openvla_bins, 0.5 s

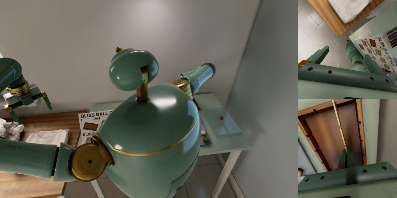R 270 5 1368, 3 79 61, -14 -60 79, 2. L -487 64 699, 3 79 61, 69 -46 56, 110. Base. Camera 891, -3 -79 -61

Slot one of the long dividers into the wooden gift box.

129 136 134 128 128 128 1 128 128 128 128 128 128 255 128 128 128
